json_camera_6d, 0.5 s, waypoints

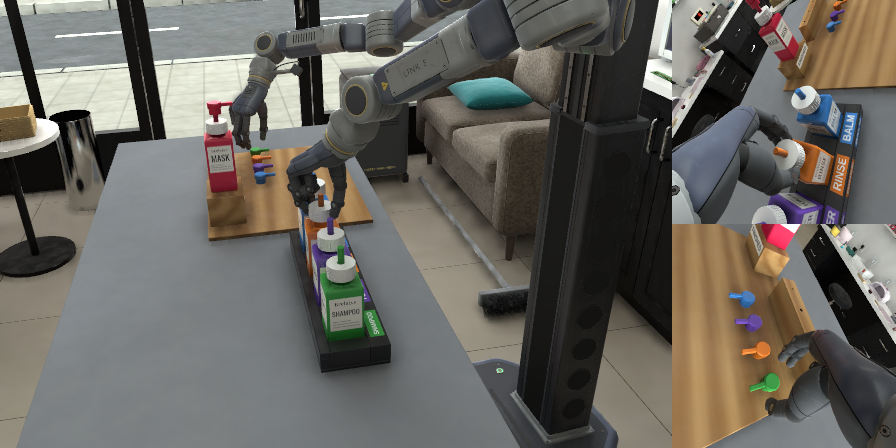R -210 -216 1653, 3 89 46, -53 41 -74, 53, tips 15 13 124, 24 81 125, 6 81 125, -10 40 66, -22 39 59. L -25 -28 1077, 4 89 46, 81 24 -53, 34, tips 16 -22 124, 24 -71 126, 6 -71 125, -10 -43 56, -22 -42 51. Base. Camera 627, -3 -88 -46
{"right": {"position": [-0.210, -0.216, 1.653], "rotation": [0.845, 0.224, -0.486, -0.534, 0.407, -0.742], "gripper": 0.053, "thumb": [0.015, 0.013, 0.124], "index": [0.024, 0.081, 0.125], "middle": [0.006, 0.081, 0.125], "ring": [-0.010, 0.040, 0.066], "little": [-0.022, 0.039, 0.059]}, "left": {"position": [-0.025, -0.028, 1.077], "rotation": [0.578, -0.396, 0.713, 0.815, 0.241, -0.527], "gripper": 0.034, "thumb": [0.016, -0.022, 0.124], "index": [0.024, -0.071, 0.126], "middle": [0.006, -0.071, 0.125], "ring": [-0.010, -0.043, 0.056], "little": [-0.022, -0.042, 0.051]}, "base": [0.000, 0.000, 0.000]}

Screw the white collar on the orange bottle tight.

{"right": {"position": [-0.210, -0.216, 1.652], "rotation": [0.845, 0.223, -0.486, -0.534, 0.407, -0.741], "gripper": 0.053, "thumb": [0.015, 0.013, 0.124], "index": [0.024, 0.080, 0.125], "middle": [0.006, 0.081, 0.125], "ring": [-0.010, 0.040, 0.066], "little": [-0.021, 0.039, 0.059]}, "left": {"position": [-0.024, -0.027, 1.077], "rotation": [0.916, -0.214, 0.339, 0.399, 0.411, -0.820], "gripper": 0.019, "thumb": [0.017, -0.041, 0.119], "index": [0.023, -0.061, 0.123], "middle": [0.006, -0.061, 0.122], "ring": [-0.010, -0.043, 0.056], "little": [-0.021, -0.041, 0.051]}, "base": [0.000, 0.000, 0.000]}
